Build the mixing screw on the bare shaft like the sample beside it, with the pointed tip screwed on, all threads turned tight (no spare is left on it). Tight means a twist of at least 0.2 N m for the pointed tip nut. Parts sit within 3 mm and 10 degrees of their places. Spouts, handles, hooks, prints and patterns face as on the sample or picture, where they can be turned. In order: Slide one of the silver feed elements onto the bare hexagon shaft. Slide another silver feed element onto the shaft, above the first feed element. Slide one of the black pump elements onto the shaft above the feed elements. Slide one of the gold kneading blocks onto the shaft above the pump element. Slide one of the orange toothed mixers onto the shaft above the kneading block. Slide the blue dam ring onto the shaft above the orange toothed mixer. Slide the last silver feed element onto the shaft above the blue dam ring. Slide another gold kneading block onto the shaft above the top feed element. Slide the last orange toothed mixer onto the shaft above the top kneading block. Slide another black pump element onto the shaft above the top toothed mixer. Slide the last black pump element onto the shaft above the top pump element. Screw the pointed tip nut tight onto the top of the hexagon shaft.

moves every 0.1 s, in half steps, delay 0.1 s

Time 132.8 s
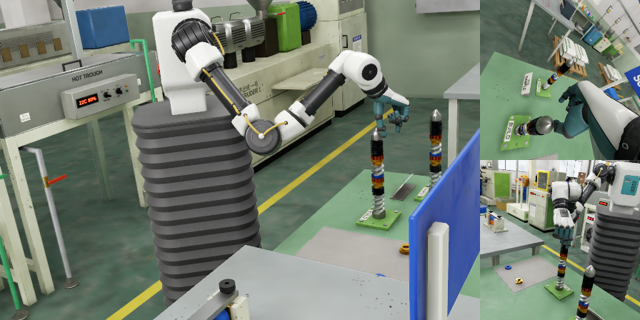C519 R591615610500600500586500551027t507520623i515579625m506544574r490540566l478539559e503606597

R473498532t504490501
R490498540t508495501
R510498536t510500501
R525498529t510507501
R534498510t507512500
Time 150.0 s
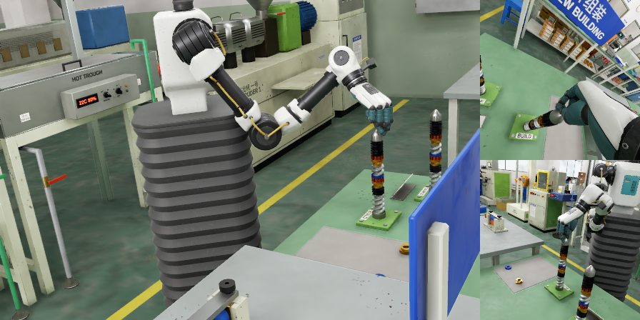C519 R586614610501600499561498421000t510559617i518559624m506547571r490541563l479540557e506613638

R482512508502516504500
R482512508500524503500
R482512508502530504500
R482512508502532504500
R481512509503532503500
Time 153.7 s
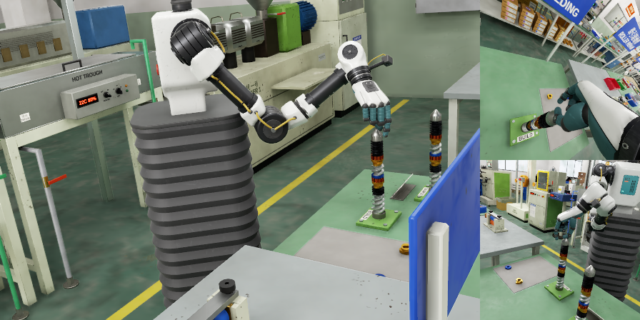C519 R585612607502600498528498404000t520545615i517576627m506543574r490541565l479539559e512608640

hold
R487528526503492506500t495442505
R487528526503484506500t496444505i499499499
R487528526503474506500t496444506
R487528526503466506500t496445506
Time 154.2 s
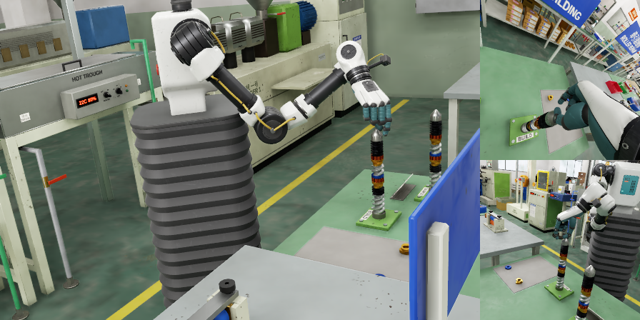C519 R586612607502600498534498406000t520546616i515574625m506543574r490540566l479539560e511609640

R487528526503460506500t496446506
R487528523503458506500
R485528522503458506500t497446506
R484528520500460506500t498446506
R482528519500460506500t498446506
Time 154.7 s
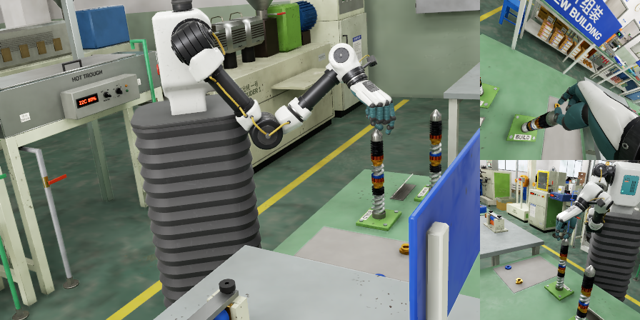C519 R586612608502600498564498423000t519547616i515574625m506543574r490540566l479539560e507612637

R481528518503460506500t499447506
R481528515503458506500
R481526515503458506500t500447507
R481526515500460506500t501448507
R481526512500460506500
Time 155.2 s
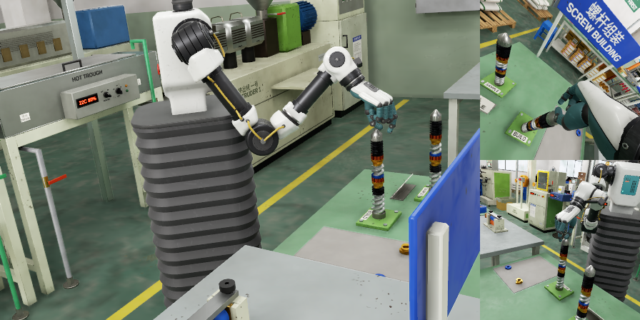C519 R587612609502600499586497450000t518547616i515574625m506543574r490540566l479539560e503614630

R479524508500460506500
R494500497501460499500t495503500
R501498499501462499500t495519501
R503498500501460499500t496520501
R500496503500460500500t498512500
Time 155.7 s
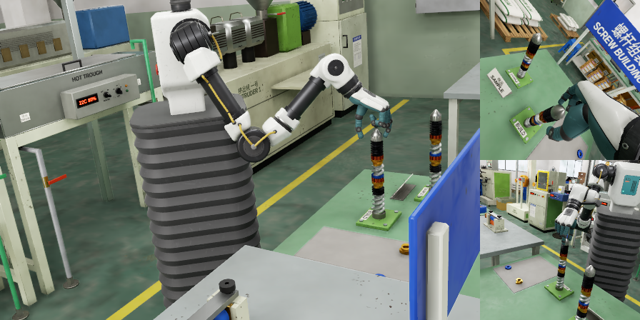C519 R584616610500600499598500483033t516511624i515574625m506543574r490540566l479539560e498616619

R500496503500462500500
R499496504500462500500
R497496503501462499500
R499496501501462499500
R499496501500462500500
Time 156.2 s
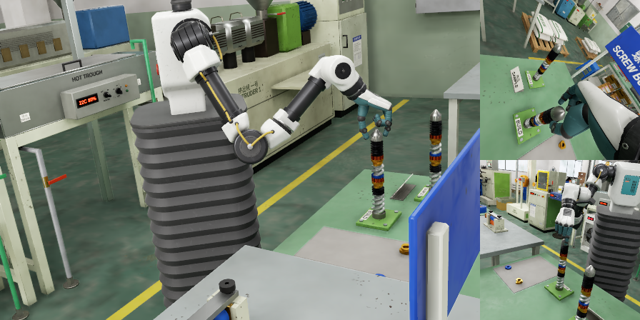C519 R584615610500600499598500518025t515519624i515574625m506543574r490540566l479539560e496613605

R499498501500462500500
R499496501501462499500i500499500
R499496501501468499500t500503500i500496500
R499496501500474500500
R499498504500486500500t500504500i500496500
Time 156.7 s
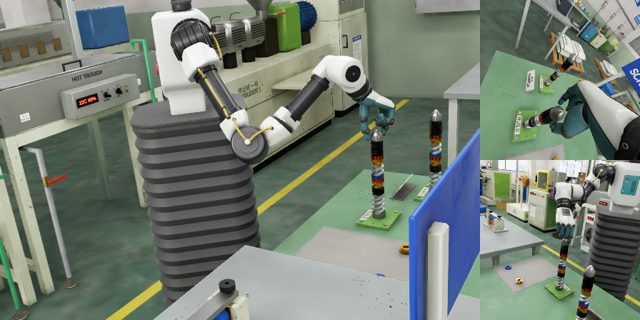C519 R584615610501600500588500548023t515520624i515572625m506543574r490540566l479539560e495608593

Rt500504500i500496500
Rt500504500
R499496501500500500500t500504500i499496500
Rt500499500i499496500
Ri500496500
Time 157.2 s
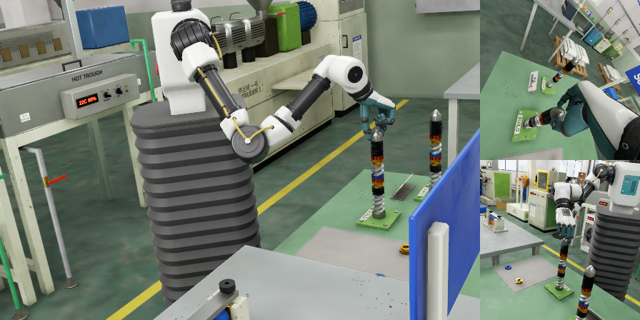C519 R584615610501600500586500551016t515524625i515567625m506543574r490540566l479539560e496607592

Rt500503500i500498500
Rt501516496i502486496m500500498r500500499l500501498
Rt502523494i503481493m500500497r500500497l501500497
R499498499t502521494m500500497
R498500496t502521494i503481494m500500497r500500497l501500497
Rt502522493i503480493m500500497r500500497
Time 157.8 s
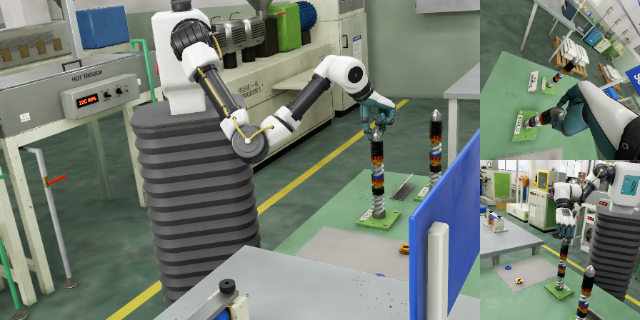C519 R584616610501600500586500551013t515526624i516564625m506543571r490540563l479539557e496607592

Rt502526492i504476491m500500497l500500497
Rt502530489i504471488m500500497r500500497l500500498
Rt503533487i505468485m500500497l500500498
Rt504538482i504463480m500500497r500501497l500501498
R501498499t504539481i503462478m500500497
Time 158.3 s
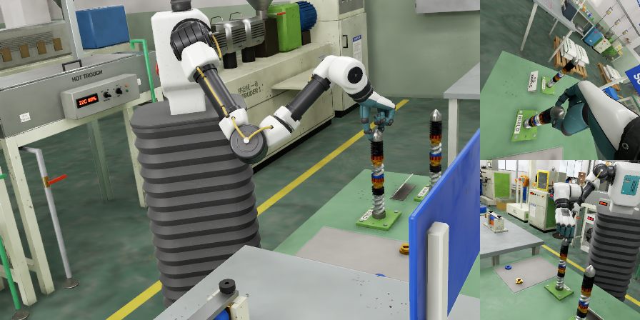C519 R584616610501600500586499551011t516528624i520564625m506544567r490540559l479539554e495607591

R501498496500506500500i505462479
R503498494500520500500i506462479m500501498r499501499l500501499
R501498496497534500500
R503498497497540500500
R501498496497540500500m500501499r500501499l500501499
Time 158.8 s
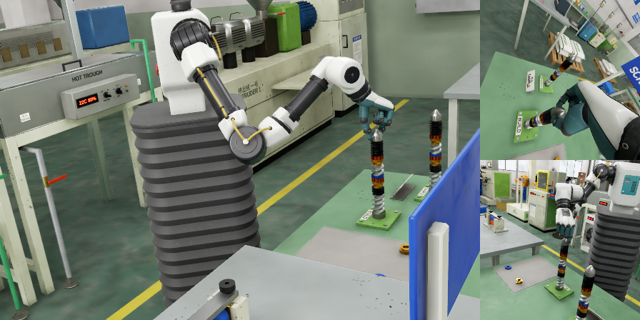C519 R584616610501600500591499541010t516529624i517564625m506544563r490541557l479541552e495609594

R501498496499540501500
R501498496499540501500
R500498494497540500500
R500498494497538500500
R500498494497536500500
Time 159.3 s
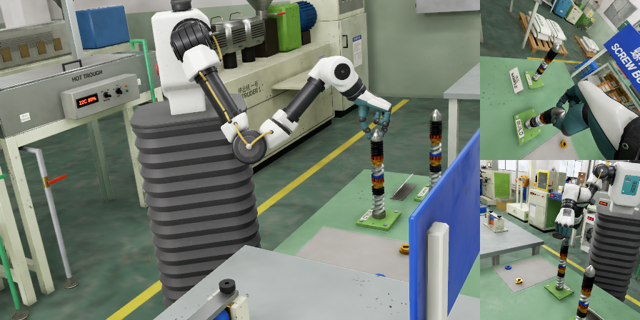C519 R584616610501600500600499508010t516529624i517564625m506545562r490542556l478542551e495614606

R498498493499536501500
R498498493499534501500
R498498493499532501500t506538481i505463480r500501500
R497496494497530500500
R495496493497528500500
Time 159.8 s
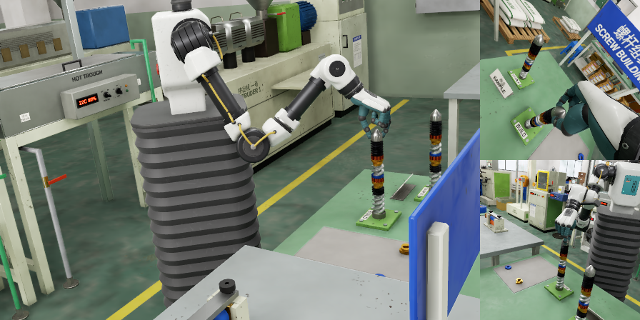C519 R584616611501600501598500480010t514529624i517563625m506545562r490542556l478542551e497616617

R495498493497522500500
R495498493499516501500
R495496493499514501500
R495496493499512501500t508538482i505463480
R495496493497512500500
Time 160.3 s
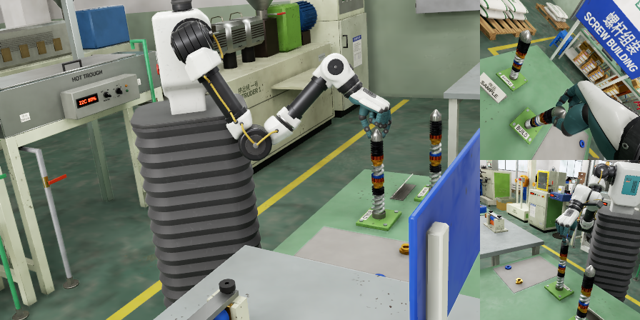C519 R585616611501600500593499464010t514529624i518563625m506545562r490543556l478542551e499616624

R495496493499512501500
R495498493499512501500t509539481
R494498492499512501500
R493496493497512500500
R493496493499514501500
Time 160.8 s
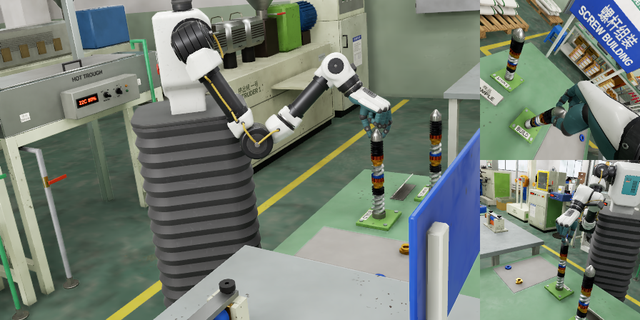C519 R585616611501600500590500456010t516529624i517563625m506545562r490543556l478542551e500616627

R493498493499514501500
R493498493499512501500
R493496493497512500500
R493496493499512501500
R493498493499512501500
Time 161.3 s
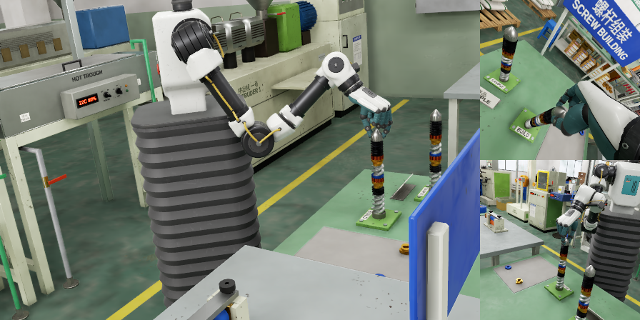C519 R585616611501600500585499448010t516529624i517563625m506545562r490543556l478542551e501616630

R493498493499514501500
R493496493499514501500
R493496493499512501500
R493498493499512501500
R491498495499514501500
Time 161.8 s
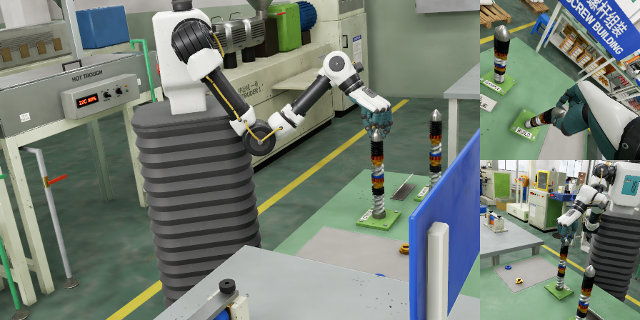C519 R585616611500600500581500441010t516529624i517563625m506545562r490543556l478542551e501615632

R491496495499514501500
R491496492497512503500
R491498492497512503500
R490498493497514500500
R490496493497514500500t509539481
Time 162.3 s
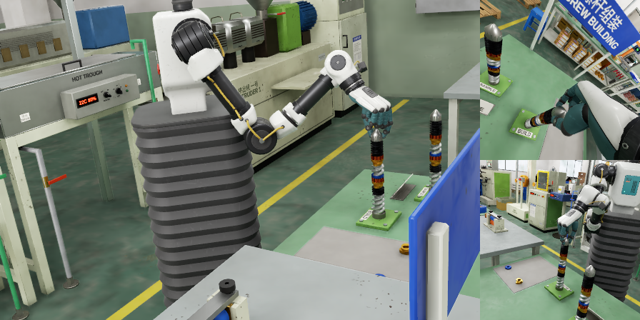C519 R585616611500600500575500434010t515529624i517563625m506545562r490543556l478542551e502615634

R490496493499514501500
R490498493499514501500
R490498493499512501500
R496496502500498500500
R496496502500496500500
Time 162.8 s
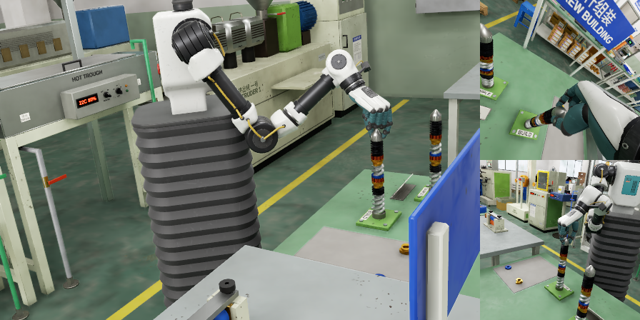C519 R585616611500600500570499428010t516530624i517563625m506545562r490543556l478542551e503614636

R496496499
hold
hold
R491496495499510501500
R487496491499518501500
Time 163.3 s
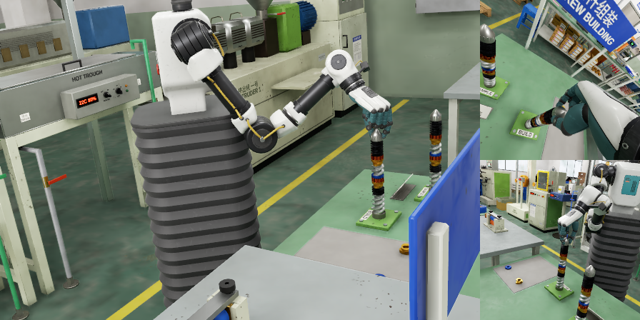C519 R585616611501600500571499430010t516530624i517563625m506545562r490543556l478542551e503614636

R487496491499522501500t501536482
R480494495500522503500t494510494
R476492500500522503500t494511495i506468481
R476492500499522501500
R477494498497520503500t494511494i506467481
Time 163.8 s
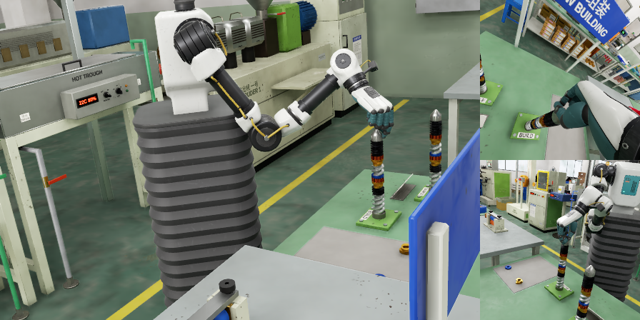C519 R587616610501600501560500420000t526556614i517556623m506545562r490543556l478542551e505613637

R477494498
Ri506466480
R493494502500500500500t494511493
hold
R490494502t495514491i507466479
